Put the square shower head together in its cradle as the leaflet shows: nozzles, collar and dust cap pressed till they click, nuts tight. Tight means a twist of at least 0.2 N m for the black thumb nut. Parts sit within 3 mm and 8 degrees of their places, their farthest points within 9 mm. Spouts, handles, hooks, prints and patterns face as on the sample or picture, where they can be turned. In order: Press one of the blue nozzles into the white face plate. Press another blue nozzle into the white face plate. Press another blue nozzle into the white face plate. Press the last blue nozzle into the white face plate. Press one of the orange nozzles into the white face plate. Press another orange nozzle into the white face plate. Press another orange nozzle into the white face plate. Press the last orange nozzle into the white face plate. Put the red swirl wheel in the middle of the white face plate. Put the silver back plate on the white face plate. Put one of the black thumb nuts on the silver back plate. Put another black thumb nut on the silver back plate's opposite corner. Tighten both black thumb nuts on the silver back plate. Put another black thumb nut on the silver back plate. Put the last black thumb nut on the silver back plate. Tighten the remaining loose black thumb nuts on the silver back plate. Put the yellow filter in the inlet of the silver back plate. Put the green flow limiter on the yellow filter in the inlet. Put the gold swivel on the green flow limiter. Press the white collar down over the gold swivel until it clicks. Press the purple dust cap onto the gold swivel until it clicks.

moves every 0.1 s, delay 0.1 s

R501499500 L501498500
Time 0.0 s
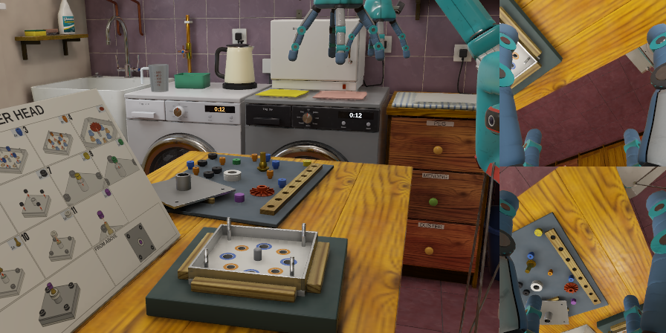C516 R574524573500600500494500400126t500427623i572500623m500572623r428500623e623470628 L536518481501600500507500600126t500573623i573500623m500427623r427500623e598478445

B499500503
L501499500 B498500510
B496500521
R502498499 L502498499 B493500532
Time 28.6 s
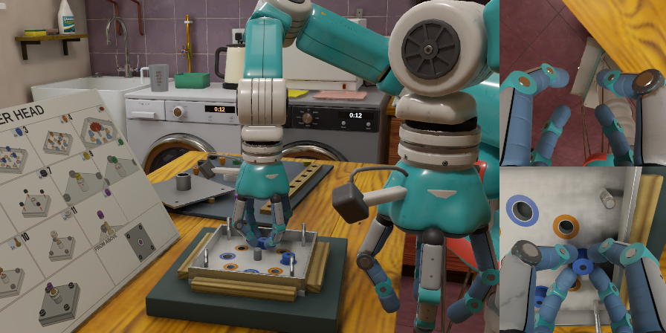C516 R503585441500600500585500552019t500485621i515500621m500517621r483500621e514500506 L535561352500600500404500528038t500525623i525500623m500474623r475500623e594490312

R502469510t500495501i506500501m500503501r497500501
R503465520t500495502i506500502m500504502r496500502
R503474536t500496501
R504488548t500498501r498500501
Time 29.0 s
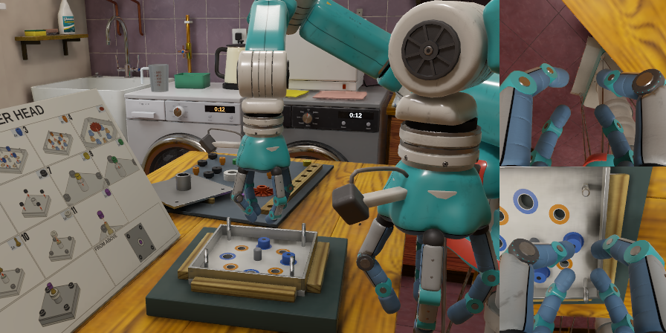C516 R503574445500600500585500552026t500480622i520500622m500520622r480500622e517493512 L536561352500600500404500528038t500525623i525500623m500474623r475500623e594490312

R504496554
R503499554m500501500r499500500
R504500554t500499500e519502549
R504500555e523504549
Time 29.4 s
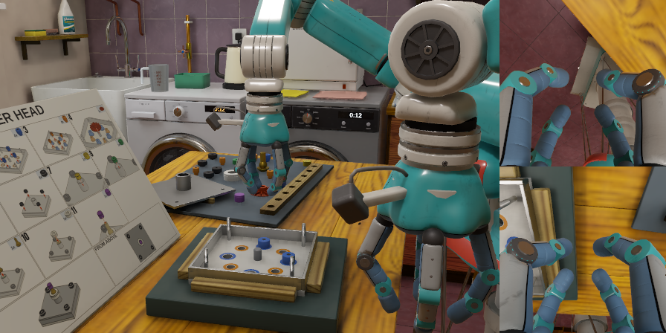C516 R504571467500600500585500552030t500478623i522500623m500522623r479500623e522492533 L536561352500600500404500528038t500525623i525500623m500474623r475500623e594490312

R504499554e525508548
R504500554e528511547
R504500554e532513545
R503499554e535516544
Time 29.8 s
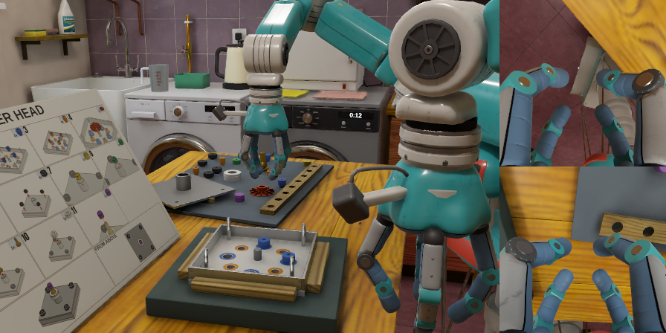C516 R506571490500600500585500552031t500478623i522500623m500522623r478500623e533495554 L536561352500600500404500528038t500525623i525500623m500474623r475500623e594490312

R503499555e537518540
R503500554
R504500554
R504500554
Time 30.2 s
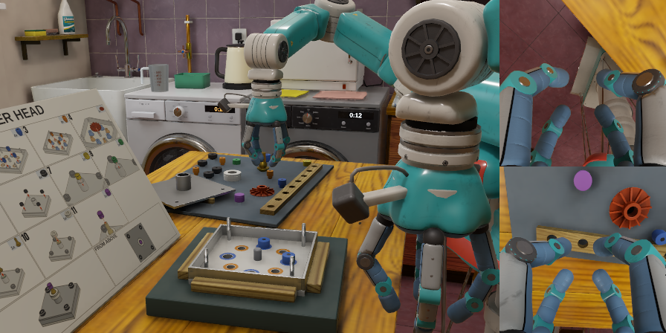C516 R507572514500600500585500552031t500478623i522500623m500522623r478500623e549503572 L536561352500600500404500528038t500525623i525500623m500474623r475500623e594490312

R503499554
R503499554
R503499554
R503499554
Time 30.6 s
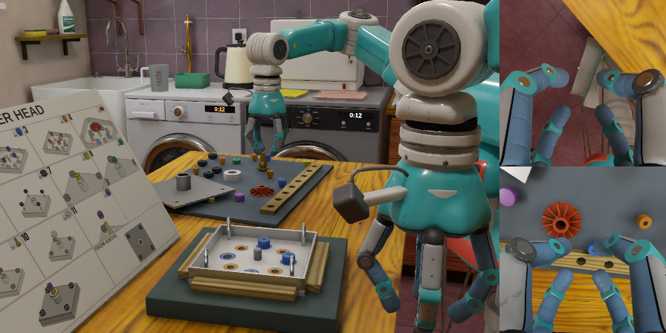C516 R508572538500600500585500552031t500478623i522500623m500522623r478500623e566513582 L536561352500600500404500528038t500525623i525500623m500474623r475500623e594490312

R503500553e527517508
R503500554500500501500
R503499554
R503499555
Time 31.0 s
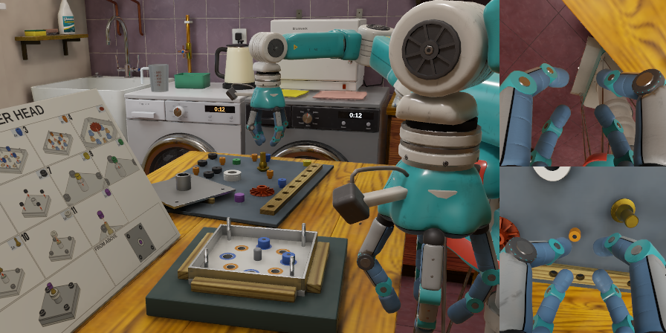C516 R509572561500600500585500552031t500478623i522500623m500522623r478500623e578520586 L536561352500600500404500528038t500525623i525500623m500474623r475500623e594490312

R503500554e509506501
R503502552e506506501
R502512545500499500500e502504501
R502522536
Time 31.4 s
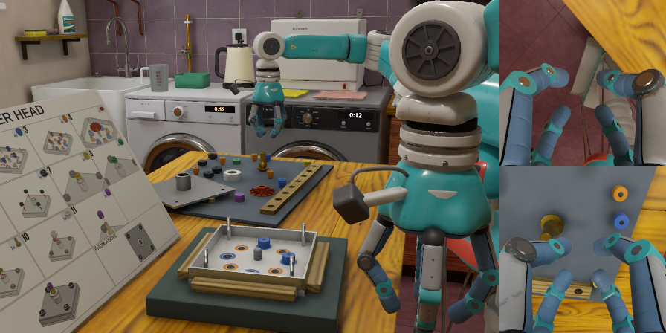C516 R510573585500600500586500552031t500478623i522500623m500522623r478500623e583523586 L536561352500600500404500528038t500525623i525500623m500474623r475500623e594490312

R501525521
R500521508
R500511501
hold
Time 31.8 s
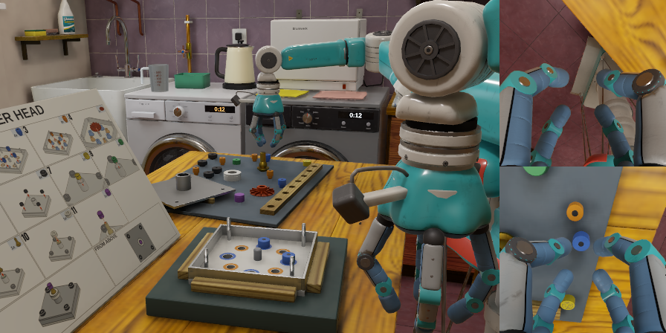C516 R511582595500600500585500553031t500478623i522500623m500522623r478500623e583523586 L536561352500600500404500528038t500525623i525500623m500474623r475500623e594490312

hold
hold
hold
R499505499
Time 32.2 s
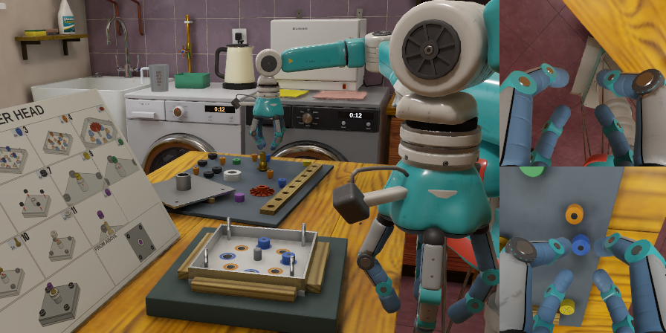C516 R511583595500600500585500553031t500478623i522500623m500522623r478500623e583522586 L536561352500600500404500528038t500525623i525500623m500474623r475500623e594490312

R499512499t500504500i496500500m500496500r504500500
R499514499t500509500i495500500m500495500r505500500
R500512499t500504500i495500500
R500506500t500505500i494500500m500495500r505500500
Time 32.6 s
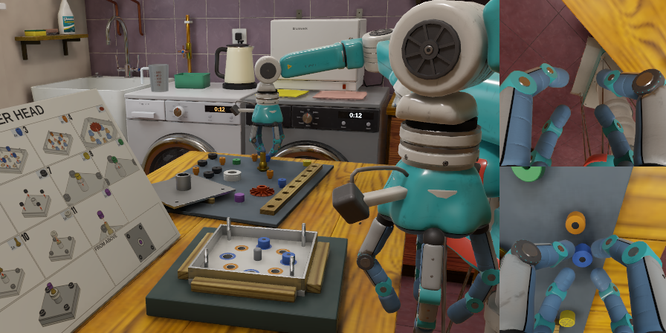C516 R510588595500600500585500553023t500483623i518500623m500519623r481500623e582522586 L536561352500600500404500528038t500525623i525500623m500474623r475500623e594490312

Rt500503500m500495500r505500500
R501499500t500503499i495500498m500495498r505500498
Rt500511495i484500491m500484492r516500492
Rt500519488i473500481m500474482r526500482
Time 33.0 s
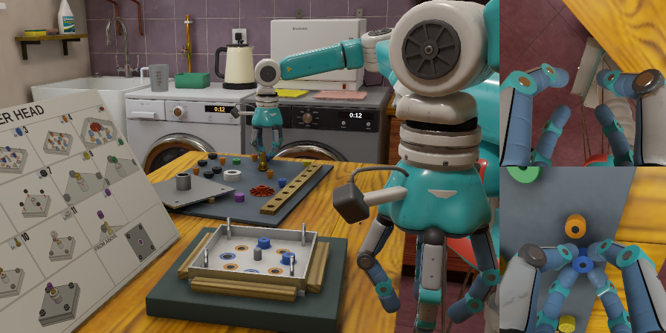C516 R510590594500600500585500553016t500486623i514500623m500515623r485500623e581522586 L536561352500600500404500528038t500525623i525500623m500474623r475500623e594490312

R500497500t500522485i469500476m500470477r531500477e498496499
R500490500i470500477e499494499
R500480500i471500478m500471479r529500478
R500466497
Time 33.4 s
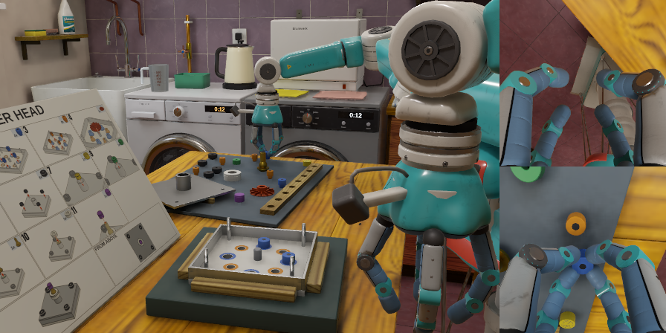C516 R510587594500600500585500553012t500488622i512500622m500513622r487500622e581520586 L535561352500600500404500528038t500525623i525500623m500474623r475500623e594490312

R500458491
R498462476
R496473460
R494485451e490498499
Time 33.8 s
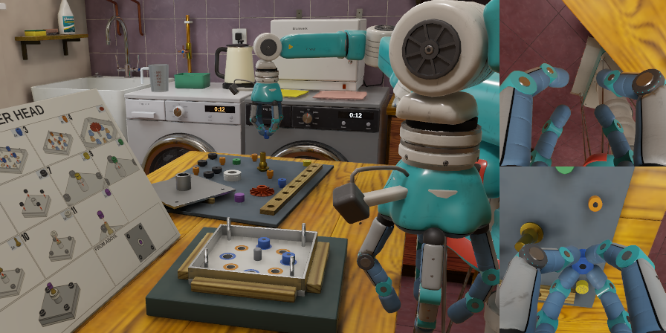C516 R509572587499600500585501553012t500488622i512500622m500513622r487500622e583519586 L536561352500600500404500528038t500525623i525500623m500474623r475500623e594490312

R494494447e487499499
R493498446
R493499445
R494499446
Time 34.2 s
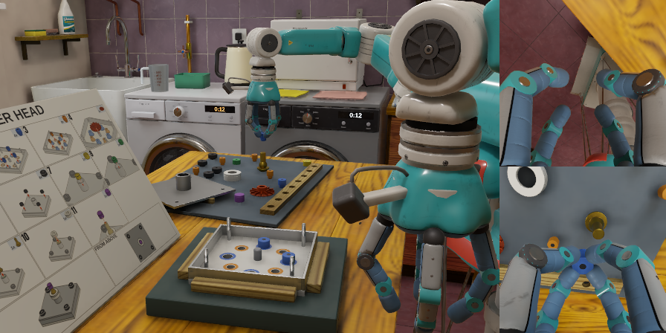C516 R506570564499600500585500553012t500488622i512500622m500513622r487500622e578518585 L536561352500600500404500528038t500525623i525500623m500474623r475500623e594490312

R494499446
R493499447
R493499446
R493498447500501500500
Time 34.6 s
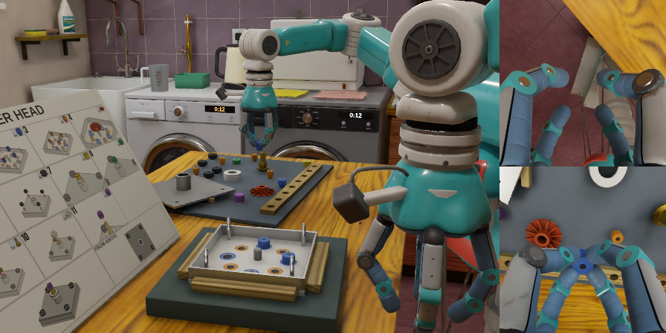C516 R503570541500600500585500553012t500488622i512500622m500513622r487500622e566512582 L536561352500600500404500528038t500525623i525500623m500474623r475500623e594490312

R494498447e462483479
R494498447e462482475
R493498447e462483471
R493499447e462485467
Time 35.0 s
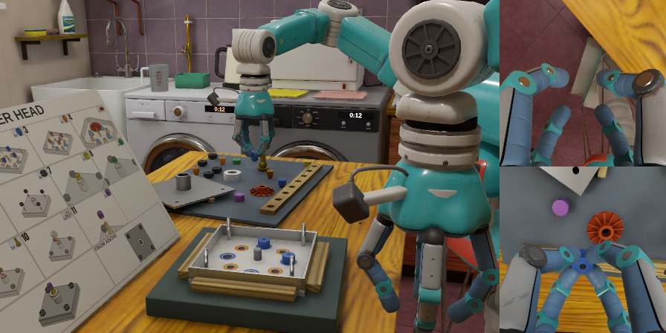C516 R500570517500600500585500552012t500488622i512500622m500513622r487500622e550505573 L536561352500600500404500528038t500525623i525500623m500474623r475500623e594490312

R493499447
R494498446
R494498446
R493498447
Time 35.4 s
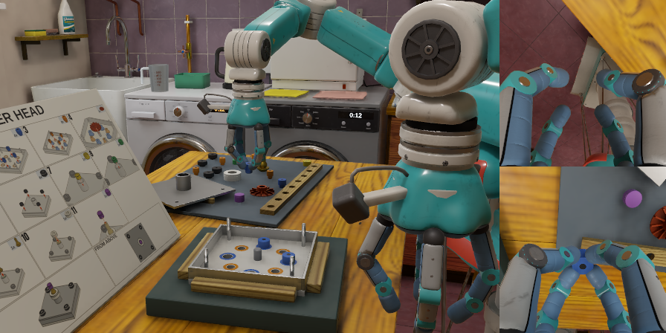C516 R497570494500600500586500552012t500488622i512500622m500513622r487500622e534499558 L536561352500600500404500528038t500525623i525500623m500474623r475500623e594490312

R493498447e473493454
R493498446e477493452
R494498447e480496451
R493499446
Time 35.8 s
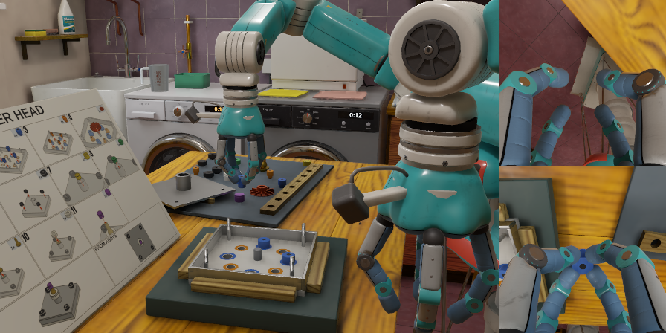C516 R494570470500600500585500552012t500488622i512500622m500513622r487500622e522496538 L536561352500600500404500528038t500525623i525500623m500474623r475500623e594490312

R493498447
R494498447
R494500447
R494506451
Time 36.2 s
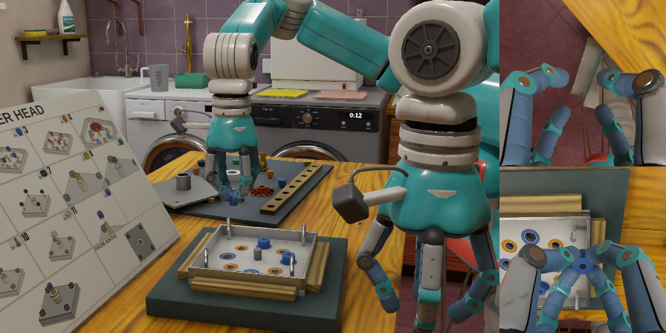C516 R491570447500600500586500552012t500488622i512500622m500513622r487500622e515497517 L536561352500600500404500528038t500525623i525500623m500474623r475500623e594490312

R495513459500500500500
R497517475
R499518490
R500511499
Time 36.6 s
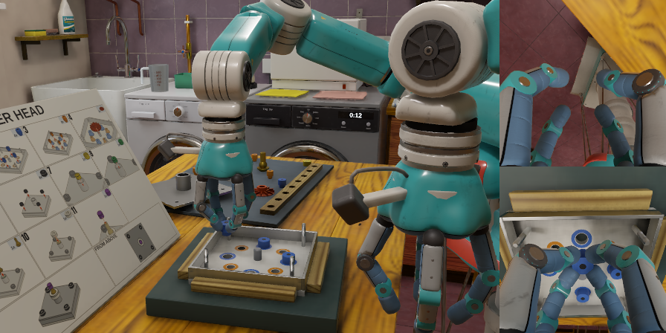C516 R489576432500600500586500552012t500488622i512500622m500513622r487500622e513503499 L535561352500600500404500528038t500525623i525500623m500474623r475500623e594490312

hold
hold
hold
R501504501
R501511500
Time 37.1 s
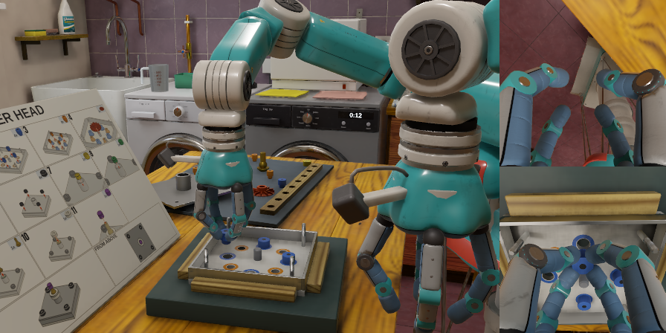C516 R489579432500600500585500552012t500488622i512500622m500513622r487500622e512505499 L536561352500600500404500528038t500525623i525500623m500474623r475500623e594490312

R501513500
R501511501
R501511501
R501511501e499503498
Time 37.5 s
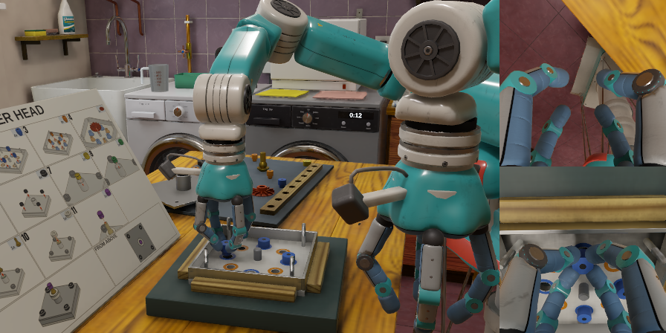C516 R489584432500600500585500552012t500488622i512500622m500513622r487500622e511507499 L535561352500600500404500528038t500525623i525500623m500474623r475500623e594490312

R501514501i472500479
R500517502
R500515502i471500478m500471478
R500512502
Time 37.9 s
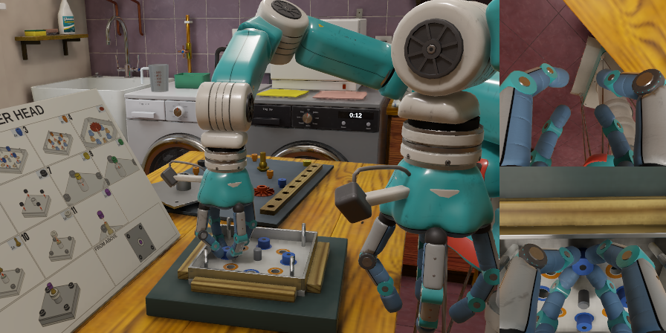C516 R490586432499600499586501552012t500488621i512500621m500513621r487500621e511508498 L536561352500600500404500528038t500525623i525500623m500474623r475500623e594490312

hold
hold
R500504501t500511494i484500491m500484491r516500491
R500497501t500500501i499500500m500499500r501500500
R499496500t500499500i501500500m500501500r499500500
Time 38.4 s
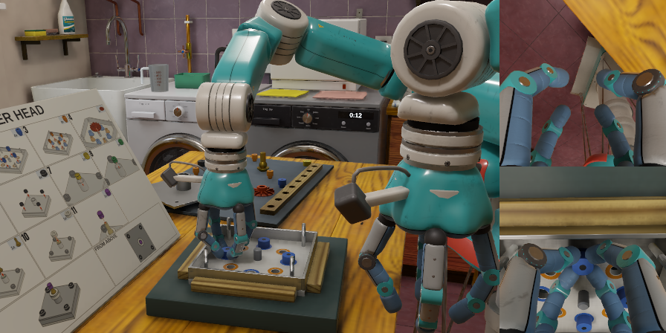C516 R490586432500600500585501552013t500488621i513500622m500514621r486500621e511508498 L536561352500600500404500528038t500525623i525500623m500474623r475500623e594490312

Rt500498500i502500500m500502500r498500500
Rt500497499i502500499m500502499r498500499
hold
R501498500
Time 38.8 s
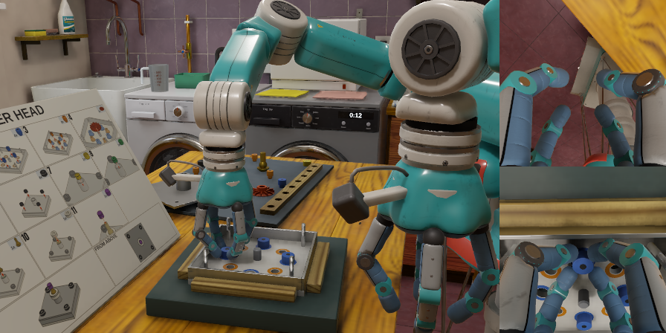C516 R489586432500600500585500552019t500485622i515500622m500517622r483500622e511508498 L535561352500600500404500528038t500525623i525500623m500474623r475500623e594490312

R501497500i501500500
R501489500i502500500
R501479502t500496501i505500501m500503501r497500501
R504469510m500504501r496500501
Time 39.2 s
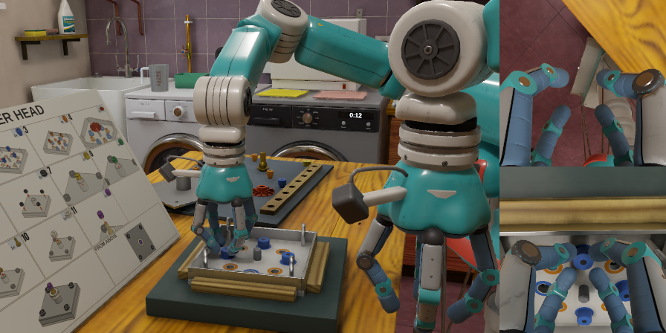C516 R489583432500600500585500552021t500483621i517500621m500517621r483500621e511507498 L535561352500600500404500528038t500525623i525500623m500474623r475500623e594490312

R507464520t500496502i504500502m500504502r496500502
R511473535t500497501i503500501r497500501
R513487547
R514497554m500501500
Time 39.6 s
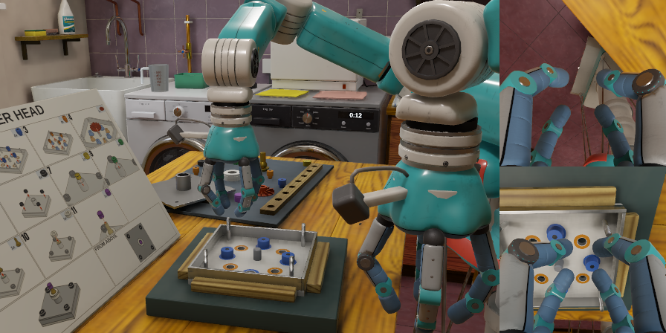C516 R492571443500600500586500552030t500479623i521500623m500521623r479500623e514499508 L536561352500600500404500528038t500525623i525500623m500474623r475500623e594490312

R515500554e513492551
R516500553e517493550
R515499553
R514500553
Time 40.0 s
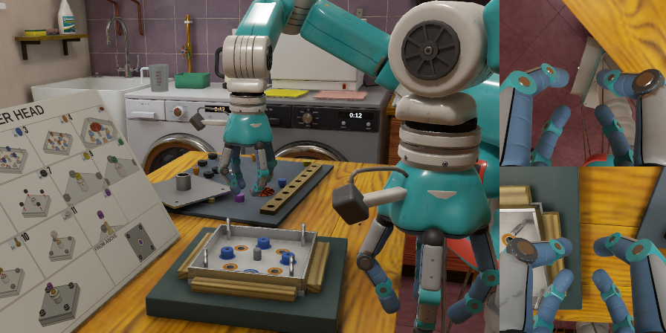C516 R498571466500600500586501552031t500478623i522500623m500522623r478500623e519495530 L536561352500600500404500528038t500525623i525500623m500474623r475500623e594490312

R515500553
R515500553
R515500553
R515500554
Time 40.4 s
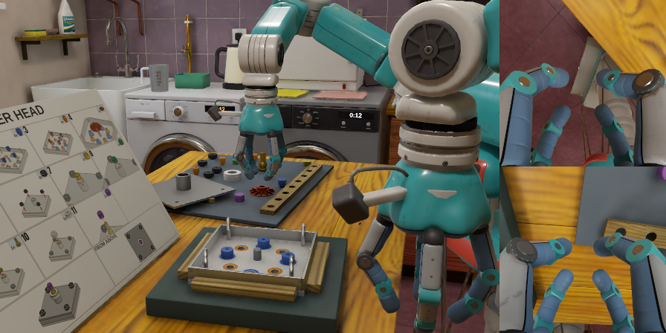C516 R504571490500600500586500552031t500478623i522500623m500522623r478500623e530497552 L536561352500600500404500528038t500525623i525500623m500474623r475500623e594490312

R514500553500499500500e541512542
R515500553
R515499553
R514500553
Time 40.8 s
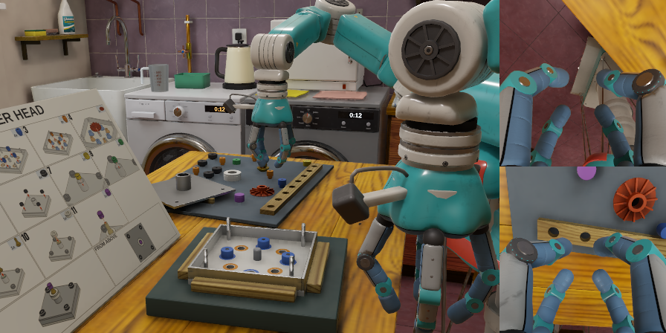C516 R510572513500600499585501553031t500478623i522500623m500522623r478500623e547503571 L536561352500600500404500528038t500525623i525500623m500474623r475500623e594490312

R514502552
R512512545
R510522536
R506525521
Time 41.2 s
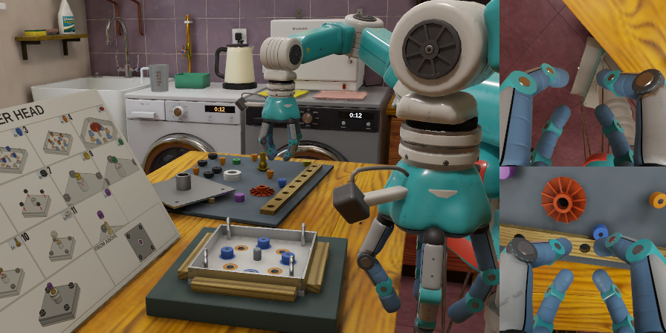C516 R515576534500600499585500552031t500478623i522500623m500522623r478500623e567513582 L536561352500600500404500528038t500525623i525500623m500474623r475500623e594490312

R502520508
R500511501
hold
hold
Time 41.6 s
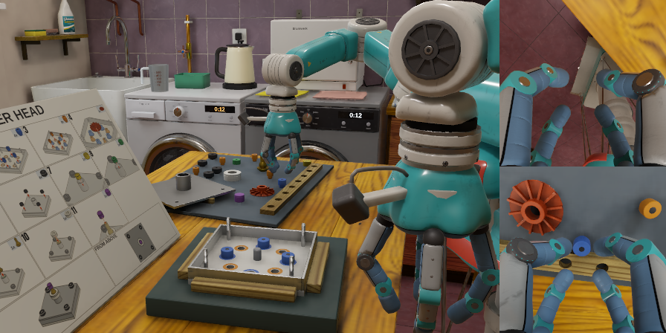C516 R516583537500600500585500553031t500478623i522500623m500522623r478500623e571515584 L536561352500600500404500528038t500525623i525500623m500474623r475500623e594490312

R501499500
R501500500
R500506500
R500511499t500504500i496500500m500496500r503500500
R501514499t500505500r504500500
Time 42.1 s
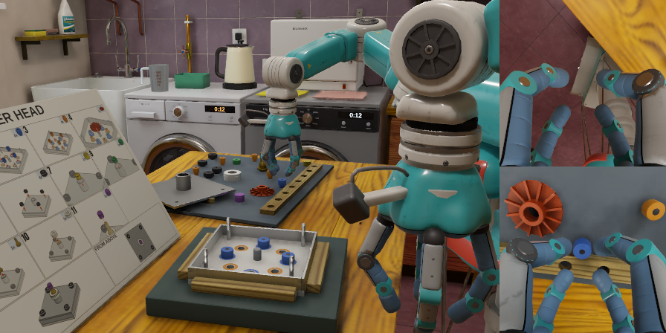C516 R516585537500600500585500553031t500478623i522500623m500522623r478500623e570515584 L536561352500600500404500528038t500525623i525500623m500474623r475500623e594490312

R501512499t500505500i496500500m500496500r504500500
R501507500t500505500i495500500m500495500r504500500
Rt500505500r504500500
Ri495500500m500495500r504500500
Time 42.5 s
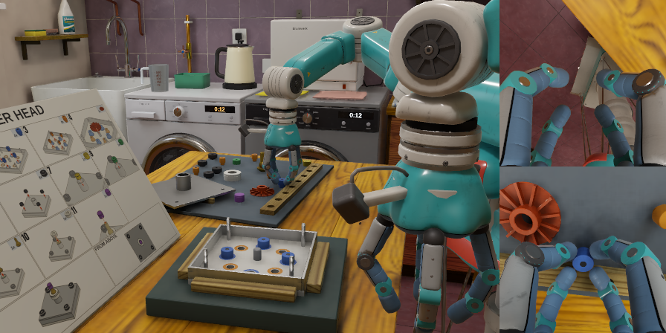C516 R517590537500600500585500553019t500484623i517500623m500517623r483500623e569515583 L536561352500600500404500528038t500525623i525500623m500474623r475500623e594490312

Rt500503498i495500498m500495498r505500498
Rt500512493i483500490m500482490r517500490
R500497500t500519487i473500481m500472480r527500481
R500489500t500521486i471500478m500470477r529500479
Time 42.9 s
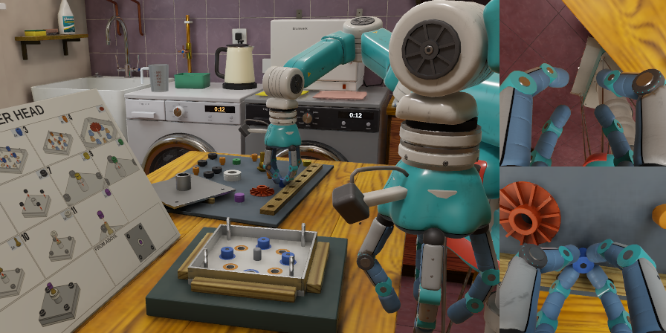C516 R517590537500600500585500553013t500487622i513500622m500514622r487500622e569515583 L536561352500600500404500528038t500525623i525500623m500474623r475500623e594490312

R500479500t500521486m500470478
R501466497
R500457490t500518488i474500482m500473482r525500483
R497462474t500514492i480500488m500479487r520500488
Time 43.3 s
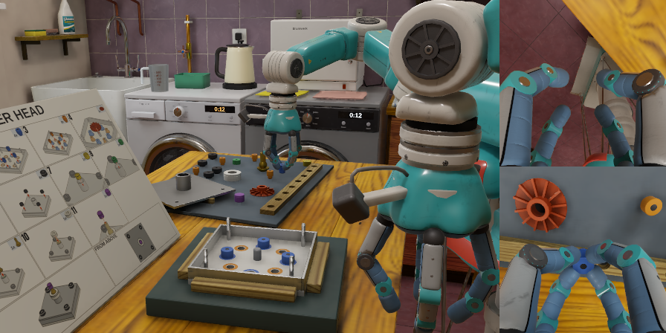C516 R516579536500600500585500552012t500488622i513500621m500514622r487500621e571515584 L536561352500600500404500528038t500525623i525500623m500474623r475500623e594490312

R494475459
R492487449e455476478
R491495445i479500487
R492498446
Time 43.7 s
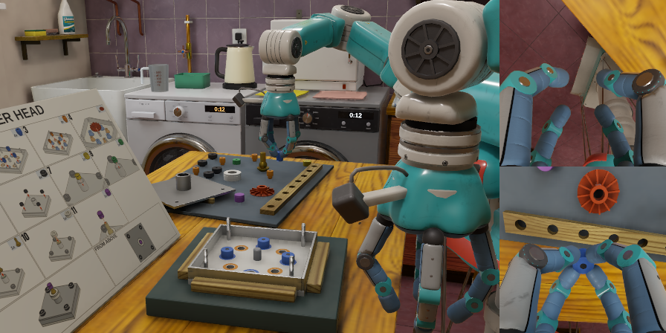C516 R513570518500600500585500553013t500488622i513500622m500514622r487500621e558508578 L535561352500600500404500528038t500525623i525500623m500474623r475500623e594490312

R493500446t500516491i478500486m500477486r522500487
R491499446t500515491i479500487m500478487r520500488
R491498444e460483452
R492498445e466484451
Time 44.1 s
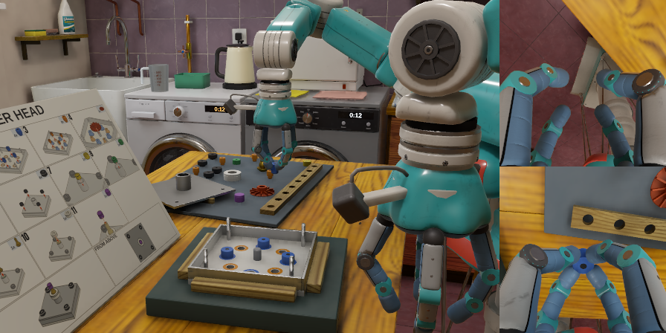C516 R510570494500600500585500552013t500488622i513500622m500514622r487500622e538499562 L536561352500600500404500528038t500525623i525500623m500474623r475500623e594490312

R492498445
R492498446
R492499445
R491498445
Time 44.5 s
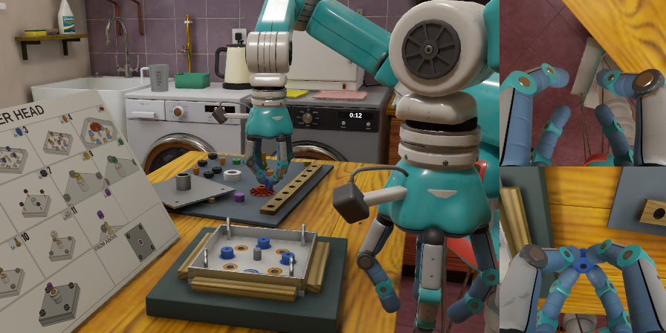C516 R506570470500600500585500552013t500488622i513500622m500514622r487500622e524494540 L536561352500600500404500528038t500525623i525500623m500474623r475500623e594490312

R492498446
R492498446e488502446
R492498445e492503446
R492498446
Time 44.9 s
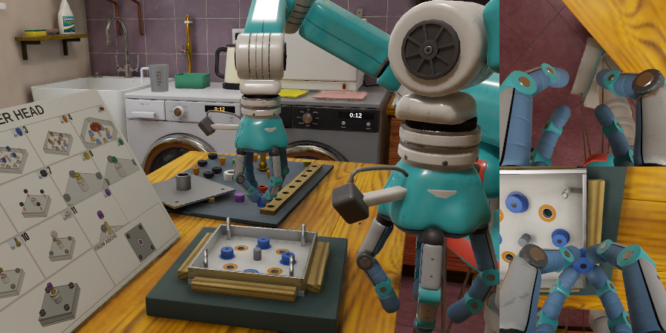C516 R502570446500600500585500552013t500488622i513500622m500514622r487500622e517494517 L535561352500600500404500528038t500525623i525500623m500474623r475500623e594490312

R492500447
R492506450t500516490i478500486m500476485r522500486
R493513457t500517489i477500485m500475483r523500485
R496518473t500518489i475500484m500474482r524500484
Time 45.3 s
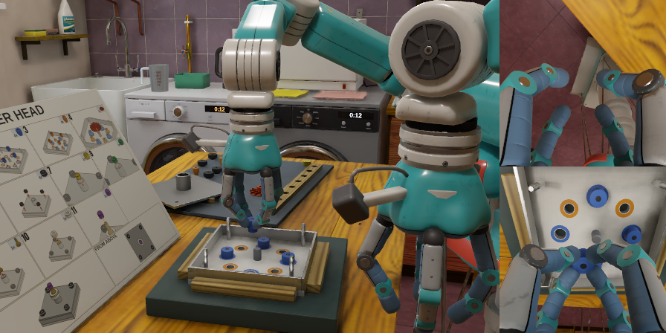C516 R499572423500600500585500553013t500488622i513500622m500514622r487500622e515499495 L536561352500600500404500528038t500525623i525500623m500474623r475500623e594490312

R499518490t500519488i474500482m500472481r526500483
R500511499t500520487i473500481m500471479r527500481
hold
hold
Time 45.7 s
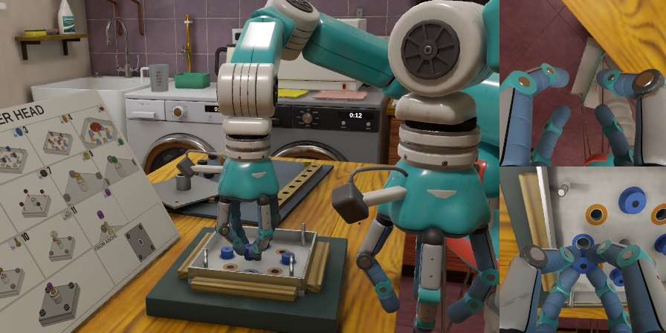C516 R498579418500600500585500553012t500488622i513500622m500514622r487500622e515505487 L535561352500600500404500528038t500525623i525500623m500474623r475500623e594490312

Rt500517489i476500484m500474482r524500484
R501499501t500514491i480500487m500478486r520500488
R501505500
R501511500
R501512500
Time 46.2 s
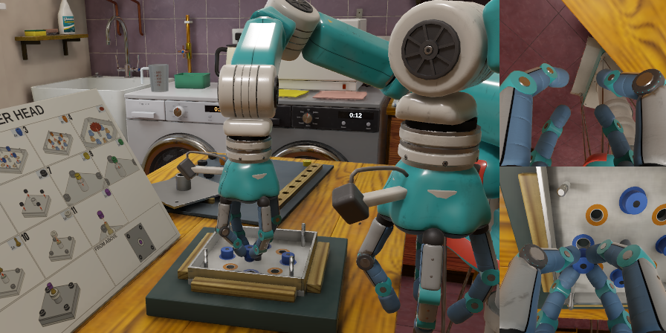C516 R498580418500600500585501553013t500488622i513500622m500514622r487500622e515505487 L536561352500600500404500528038t500525623i525500623m500474623r475500623e594490312

R500511500
R501511500
R501511501
R501514501t500517490i477499485m500475483r523499485
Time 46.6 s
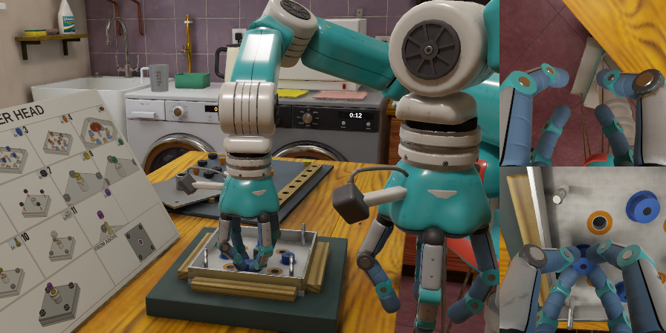C516 R498584418499600499585501553012t500488622i513500621m500514622r487500622e514508486 L536561352500600500404500528038t500525623i525500623m500474623r475500623e594490312

R500516501t500519488i474499482m500472480r526499482
R500514501t500521486i471500479m500470478r529500478
Rr528500479
Rm500471479
